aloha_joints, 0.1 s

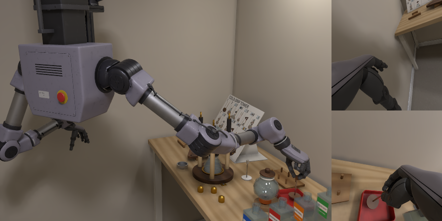R joints 12 49 63 11 -68 72, 412 -767 112, 1 -4 -100, 14 -99 4, 5, tips 16 38 123, 21 58 125, 5 57 125, -12 43 56, -28 40 51. L joints -27 14 133 7 -68 10, 333 307 81, 0 -1 -100, -100 0 0, 96, tips 15 12 123, 26 -105 124, 5 -106 125, -16 -106 122, -40 -102 103. Torso joints 568. Base. Camera -827 -835 706, 85 45 -27, 47 -88 -1
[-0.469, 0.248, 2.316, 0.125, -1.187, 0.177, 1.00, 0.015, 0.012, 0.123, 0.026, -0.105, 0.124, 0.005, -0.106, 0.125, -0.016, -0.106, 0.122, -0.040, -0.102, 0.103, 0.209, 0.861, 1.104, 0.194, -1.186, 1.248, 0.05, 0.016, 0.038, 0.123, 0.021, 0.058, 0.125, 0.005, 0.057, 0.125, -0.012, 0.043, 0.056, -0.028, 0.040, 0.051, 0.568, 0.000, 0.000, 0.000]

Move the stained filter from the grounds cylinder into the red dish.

[-0.470, 0.248, 2.316, 0.125, -1.187, 0.178, 1.00, 0.015, 0.012, 0.123, 0.026, -0.105, 0.124, 0.005, -0.106, 0.125, -0.016, -0.106, 0.122, -0.040, -0.102, 0.103, 0.221, 0.843, 1.071, 0.175, -1.161, 1.245, 0.00, 0.016, 0.045, 0.121, 0.021, 0.055, 0.124, 0.005, 0.053, 0.123, -0.012, 0.042, 0.056, -0.027, 0.040, 0.051, 0.568, 0.000, 0.000, 0.000]
